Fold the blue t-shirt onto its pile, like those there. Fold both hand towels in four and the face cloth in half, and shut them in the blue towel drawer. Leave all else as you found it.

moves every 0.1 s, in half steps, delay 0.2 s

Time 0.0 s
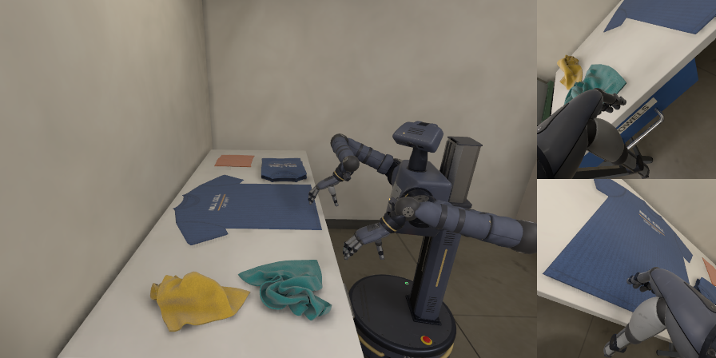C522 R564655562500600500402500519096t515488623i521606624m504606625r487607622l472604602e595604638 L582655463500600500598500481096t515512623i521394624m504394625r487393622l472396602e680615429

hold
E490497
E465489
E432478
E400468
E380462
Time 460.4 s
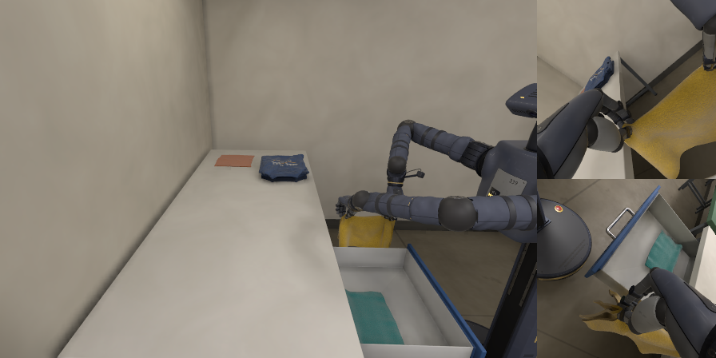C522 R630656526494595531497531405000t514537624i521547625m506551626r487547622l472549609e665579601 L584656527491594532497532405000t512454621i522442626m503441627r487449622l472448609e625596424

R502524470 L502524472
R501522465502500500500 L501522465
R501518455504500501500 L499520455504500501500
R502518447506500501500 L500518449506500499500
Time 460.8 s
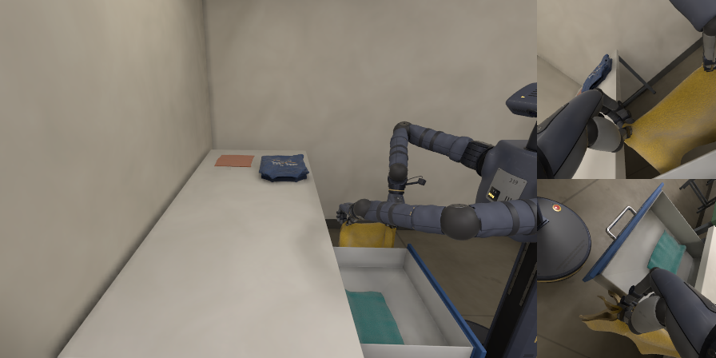C522 R630661520494595532497532405000t514537624i521547625m506551626r487547622l472549609e658580597 L584661521490594532497532405000t512454621i522442626m503441627r487449622l472448609e625599419

R503518444506500501500 L501518445506500499500
R503516445506500501500e446500444 L500516447508500500500
R503516452506500501500e452500446 L502518451506500499500
R502518458506500501500e459506451 L502518458506500499500
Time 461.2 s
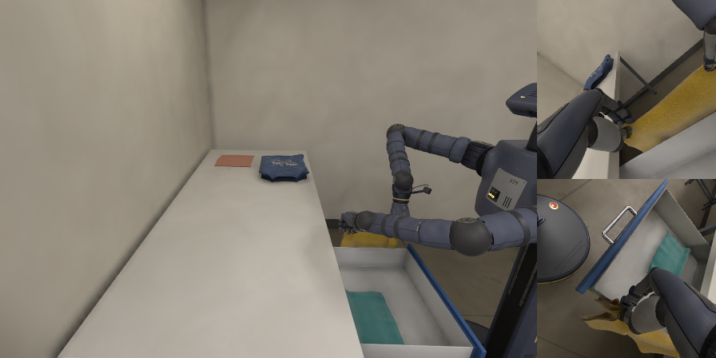C522 R631665509493593536497536407000t514537624i521547625m506551626r487547622l472549609e646581586 L584665510490593537497537407000t512454621i522442626m503441627r487449622l472448609e626605408

R502520462506500501500e464510456 L502518462
R501520465504500501500e469510459 L501520465504500499500
R500518467504500501500e473506462 L500520467504500501500
R502518470504500501500 L500520469504500501500
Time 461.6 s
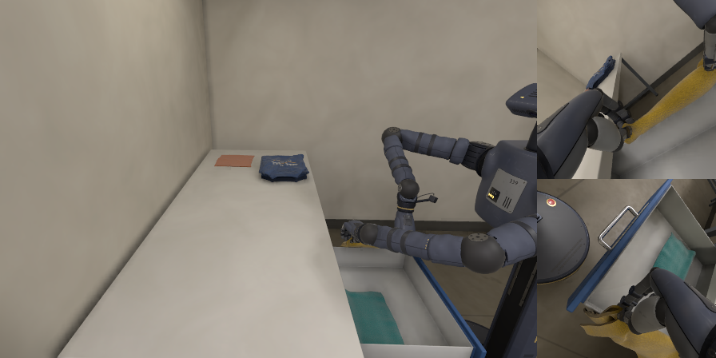C522 R631669501493591540496540408000t514537624i521547625m506551626r487547622l472549609e638582576 L584669502491591540497540408000t512454621i522442626m503441627r487449622l472448609e629610400

R502518472504500501500 L500518471504500499500
R501516476504498501500 L499516475504500499500
R502516478 L500516478504500501500
R502514480502500502500 L500514482
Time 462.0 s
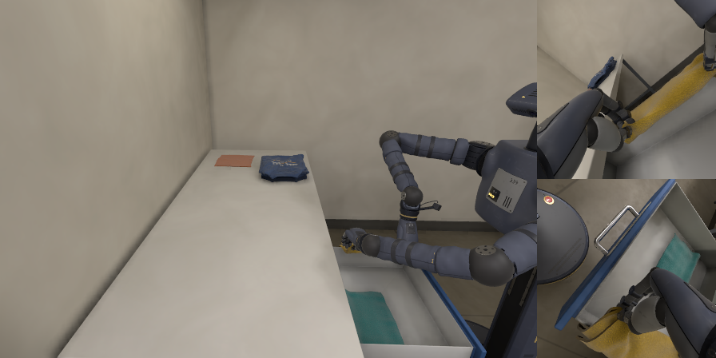C522 R631673495492590543497543410000t514537624i521547625m506551626r487547622l472549609e633585568 L584673496491590543497543410000t512454621i522442626m503441627r487449622l472448609e632615395

L500508490
R501502496 L499502496
hold
hold
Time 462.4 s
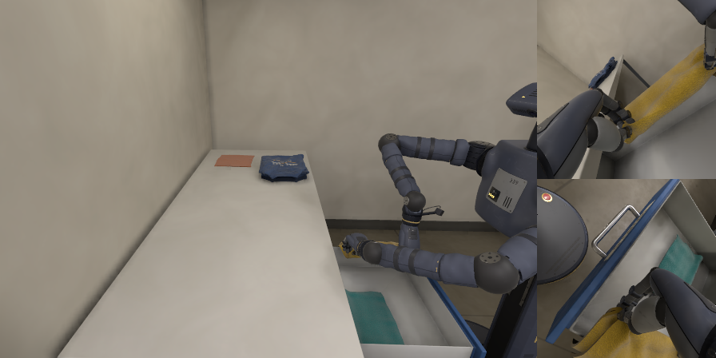C522 R631675492491590544496543410000t514537624i521547625m506551626r487547622l472549609e632586564 L584675493491589544497544410000t512454621i522442626m503441627r487449622l472448609e633617394

hold
hold
hold
hold
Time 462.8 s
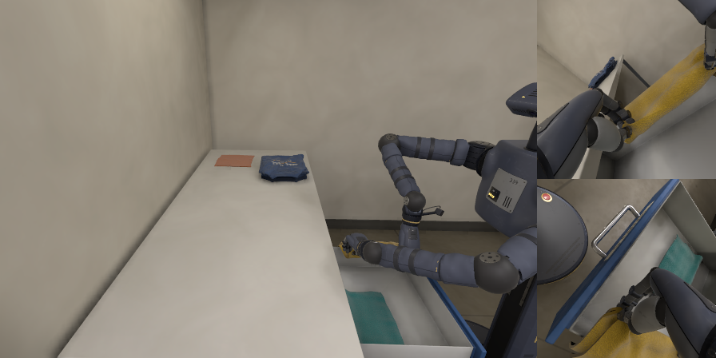C522 R631675492491590543496543410000t514537624i521547625m506551626r487547622l472549609e632586564 L584675493491589544497544410000t512454621i522442626m503441627r487449622l472448609e633617394

hold
hold
hold
hold
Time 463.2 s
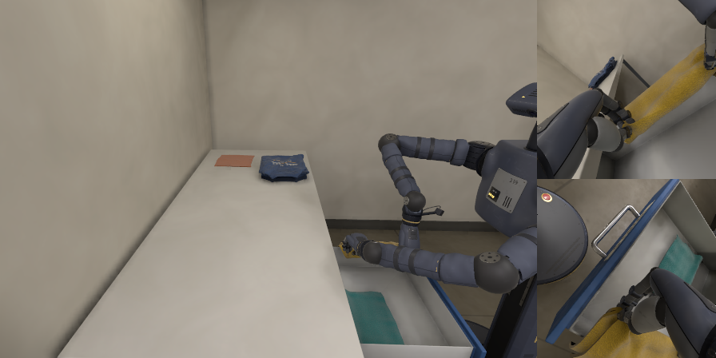C522 R631675492491590543496543410000t514537624i521547625m506551626r487547622l472549609e632586564 L584675493491589544497544410000t512454621i522442626m503441627r487449622l472448609e633617394

hold
hold
hold
hold
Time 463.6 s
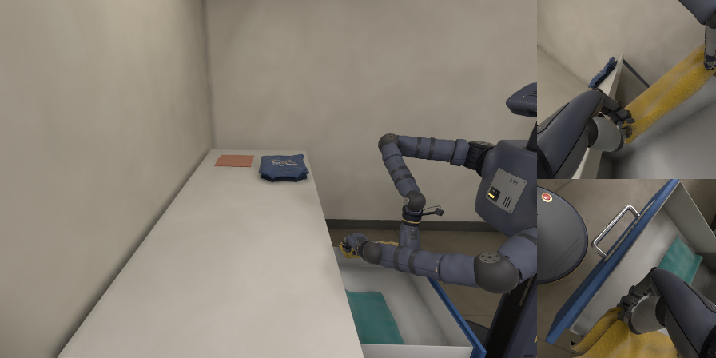C522 R631675492491590543496543410000t514537624i521547625m506551626r487547622l472549609e632586564 L584675493491589544497544410000t512454621i522442626m503441627r487449622l472448609e633617394

R501506494502500498500 L501506494502500500500
R500512488504500499500 L501512486
R499516484504500501500 L500518482504500499500
R500518482504500501500 L498518481
R502520482504500501500 L500522480504500499500
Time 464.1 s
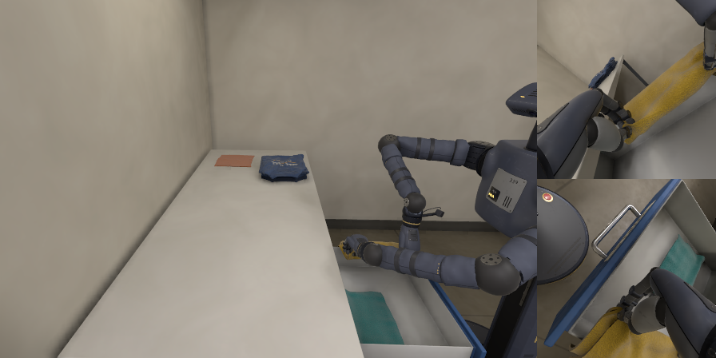C522 R631676491491589545497545411000t514537624i521547625m506551626r487547622l472549609e631587562 L584676492491589545497545411000t512454621i522442626m503441627r487449622l472448609e634618393

R502522480506498501500 L500520480
R500522478 L502524478504500499500
R500522478504500501500 L498522477
R500524480504500501500 L498524477504500501500
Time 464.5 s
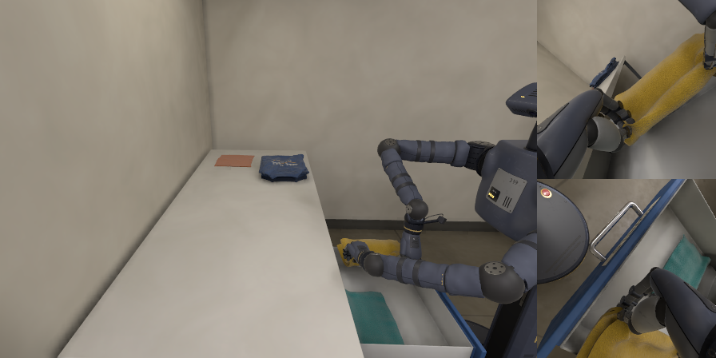C522 R631681487490587548497548412000t514537624i521547625m506551626r487547622l472549609e628590556 L584681488491588547497547412000t512454621i522442626m503441627r487449622l472448609e637623391

R500524480504500501500 L500522480504502501500
R502524480504500501500 L502524480504500499500
R502522480504498501500 L502524480504500499500
R502522480504498503500 L500524480
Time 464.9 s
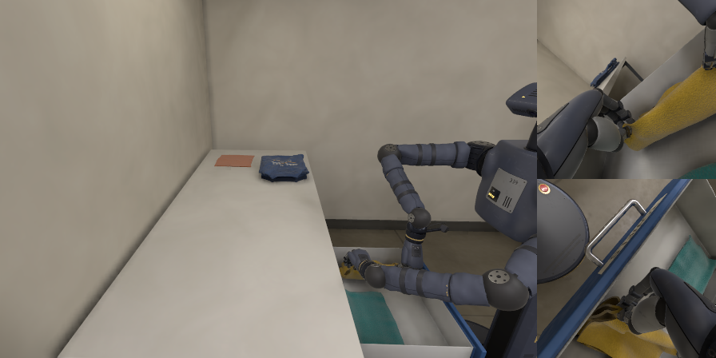C522 R631686482490586551497551414000t514537624i521547625m506551626r487547622l472549609e626595547 L584686483492586550497550414000t512454621i522441626m503440627r487449622l472448609e640628390

R500522480e499526475 L500522482502500500500
R502520482502500500500e501530484 L501520484502500500500
R501518484502500500500e503530486 L499518484502500500500
R499514484e502522482 L499514484502500500500
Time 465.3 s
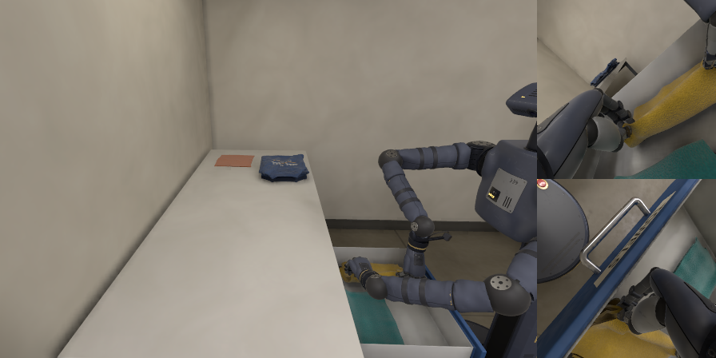C522 R631691478488584552497552415000t514537624i521547625m506551626r487547622l472549609e626599543 L584691479492585552497552415000t512453621i522441626m503440627r487449622l472448609e642631390

R499514484502500500500e500514480 L501514484502500500500
R499512484e500510482 L499512484502500500500
R501510484e501512484 L499510485
R501508486502500500500e501510484 L499508485
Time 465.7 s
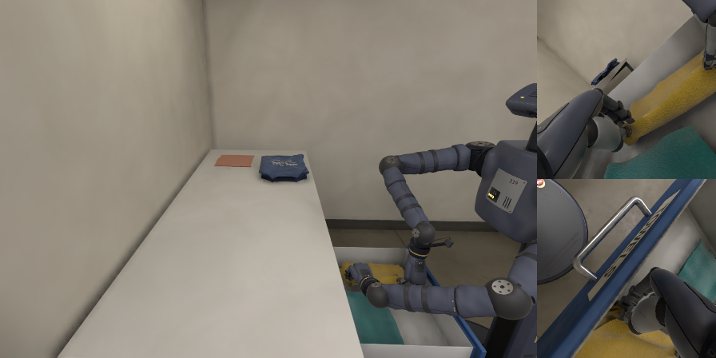C522 R631694474489584554497554416000t514537624i521547625m506551626r487547622l472549609e626604538 L584694475492584553497553415000t512453621i522441626m503440627r487449622l472448609e643633390

R500506488e501508486 L500508488
R500506488e500506488 L500506488502500500500
R500506490e500504488 L498504489
R500504492 L498504491
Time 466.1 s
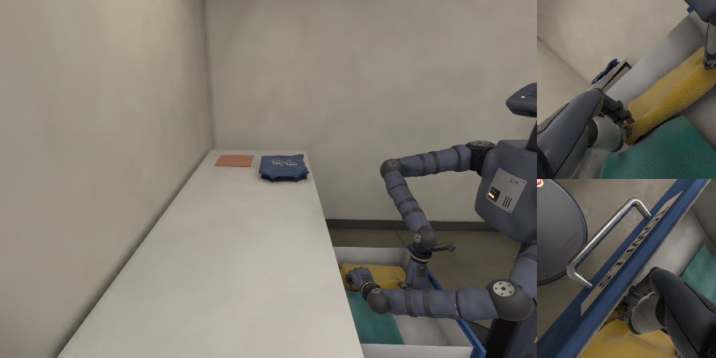C522 R631696471488583555497555416000t514537624i521547625m506551626r487547622l472549609e626606535 L584696472492584554497554416000t512453621i522441626m503440627r487449622l472448609e644634390

R502504492 L499504494
L501502496
R500500498
hold
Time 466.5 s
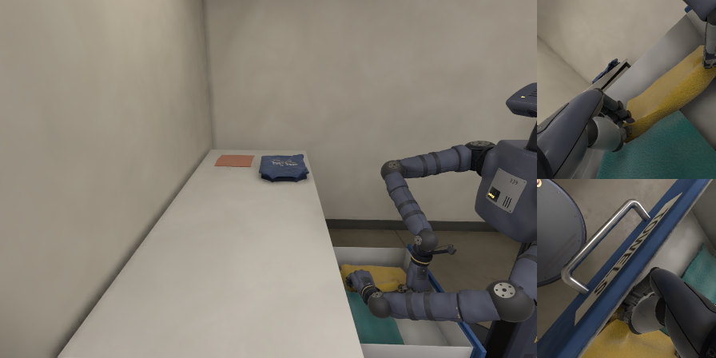C522 R631697469488583555497555416000t514537624i521547625m506551626r487547622l472549609e627607533 L584697470492583555497555416000t512453621i522441626m503440627r487449622l472448609e644634390

hold
Rt506539478i497480489m499488493r500502500l500501500 L500498500t508471482i498524489m502516492r500499500l500498500
R500498500t504521490i499496497m499500497r500509501l499505500 L500496500498500500500t505489494i498511495m501506495r500493500l500494500
R500496500498500500500t501498499i500514501m498512499r499516501l499517501 Lt504512502i499497499m501496498r500489499l500487500
R500496500t500489501i500519502m496514500r500519501l500519500 L498496500498500500500t504520503i500492499m501493498r500486499l500486500
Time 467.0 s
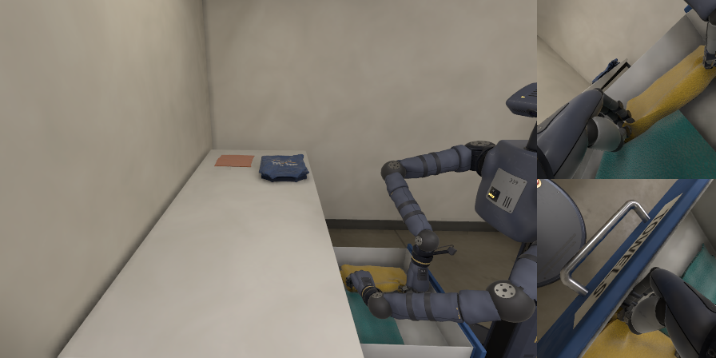C522 R631697469488583554497555416000t515537624i521547625m508551625r487548621l472550609e626606533 L584697470492583554497554416000t512453621i521441626m503440627r487449622l472447609e644634389

R500498500498500502500t501486502i500518500m498514501r501512499l501513500 Lt504522504i500491500m501493499r500489500
R500498500498500502500i500510500r501506499l501506499 L500498500498500500500t502516502m500495500l500493500
R500498500t500497500i500503499m500503500 L502498498t500505501i500498500
R500496500498500500500i500499500 L500496498498500500500m500501500
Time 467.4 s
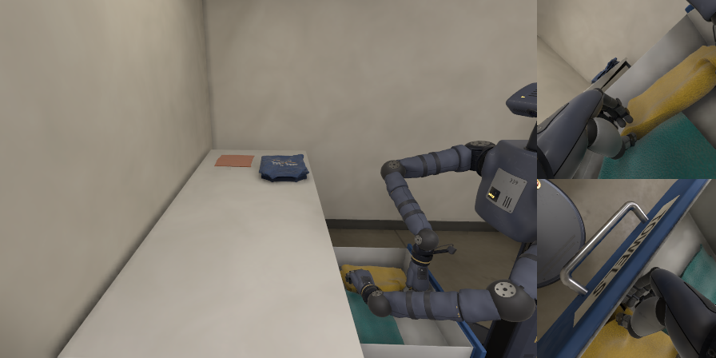C522 R631696469488584553497553415025t515527624i521567626m504567625r488567622l472568610e626606534 L584696470492584553497553415025t515473624i521433625m504433625r487434622l472433609e644633389

R500496500m500499500l500501500 L500498500498500500500t500498500i500501500m500501500
R500498500498500500500 L500498500t500498500
hold
R500500500
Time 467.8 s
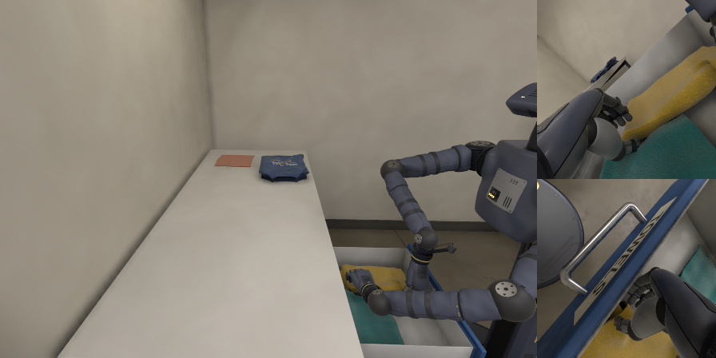C522 R631696469488584552497552415027t515526624i521568625m504568625r488568621l472569609e626606535 L584696470492585552497552415027t515475625i521432625m504433625r487433622l472430610e644633388

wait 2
R500498500t500498500i500502500m500502500r500502500l500502500 L500498500498500500500t499502500i500498500m500498500r500498500l500498500
R500494498498500500500 L500496500
R501492496 L500492500498500500500r500498500
R501492496498500500500 L500492500498500500500t500501500
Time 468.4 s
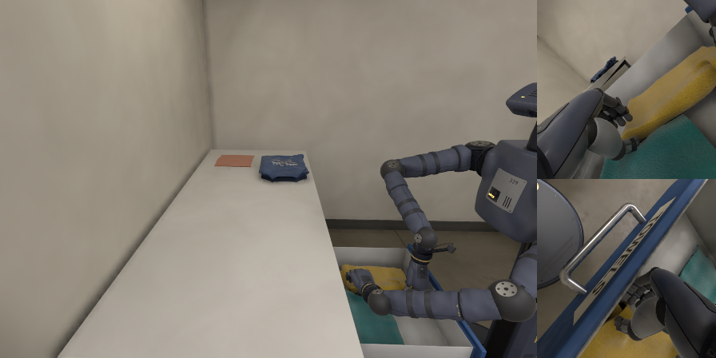C522 R631696469488585552497552414028t515525624i521568626m504569625r488569621l472571609e626606535 L584696470492585551497551414027t515474625i521432625m504432625r487432622l472429610e644632388

R501490496496500501500 L500490498496500501500
R500488498496500501500 L501488496496500501500
R501486496496500501500 L501484496496500501500
R499484494494500501500 L501482496494500501500
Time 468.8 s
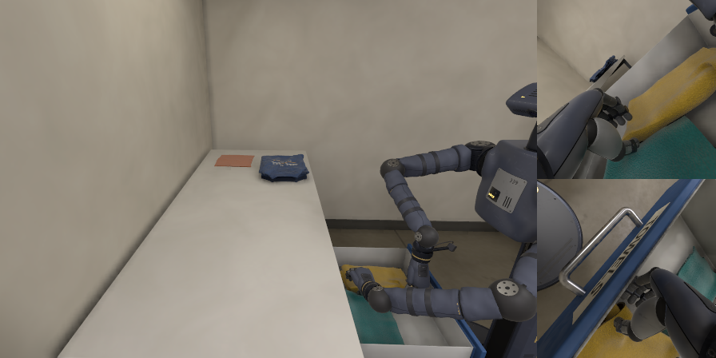C522 R631694468488586549497549413030t515524624i521569626m504570625r488570621l472572609e626605537 L584694470492587549497549413029t515475625i521431625m504431625r487430622l472428610e643630386

R499480496492500500500 L499480494492500500500
R499478496492500500500 L500480492492500500500
R499476496492500500500 L502476488491500502500
R495472495489500502500 L505472485489500502500
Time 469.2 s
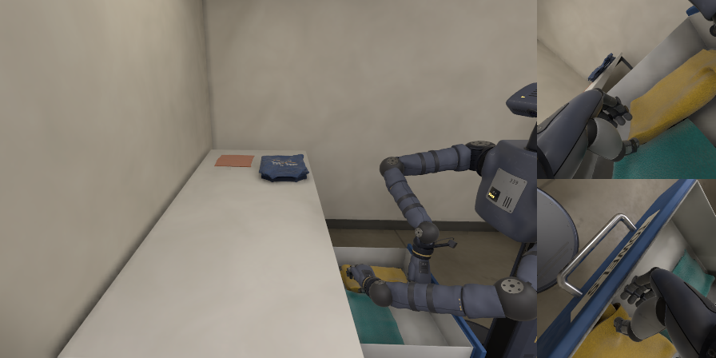C522 R631690467488588545497545411030t515524624i521569626m504570625r488570621l472572609e626603539 L584690468491589545497545411030t515475625i521430625m504431625r487430622l472428610e642625383

R489466496485498505500 L507464473485498503500
R482460496483498505500 L511460465483498505500
R478458498480498506500e503476535 L514458458480498506500
R474460497480498506500e505480538 L516460452480500506500
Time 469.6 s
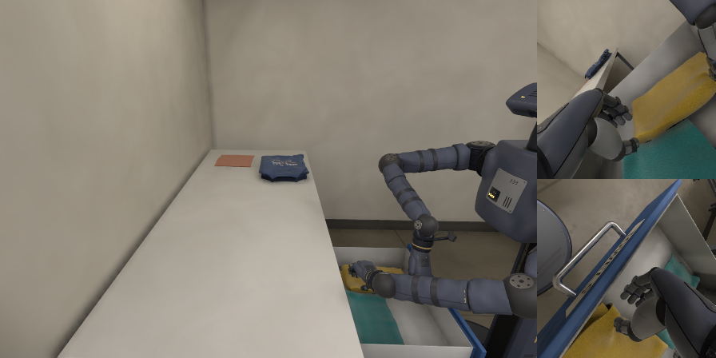C522 R629683466485592536496536407030t515524624i521569626m504570625r488570621l472572609e627600545 L585684463489592536497536407030t515475625i521430625m504431625r487430622l472428610e642616375

R472466496482498507500e507492536 L517464446480500506500
R472474496483498505500e507494534 L519472447482498507500
R470480496483498505500 L519478445485498505500
R468482496485500505500 L520482441485500505500
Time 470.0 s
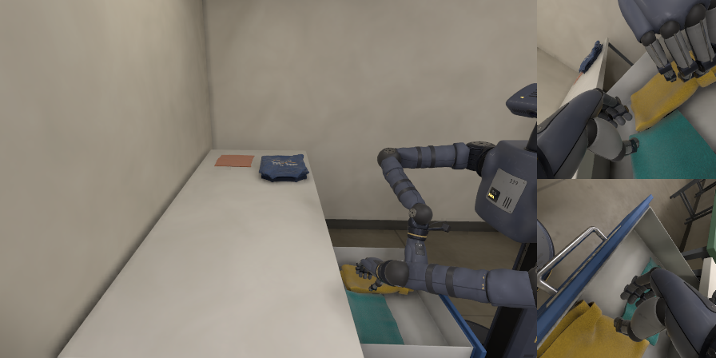C522 R624676464481595525496524403030t515524624i521569626m504570625r488570621l472572609e627598551 L588676454484596524496524403030t515475625i521430625m504431625r487430622l472428610e644606368

R466484495487500506500 L518484438487500506500
R466488495487500506500 L520486439487500506500
R466490497489500504500 L521490437487500506500
R466492497489500504500 L521490437489500506500
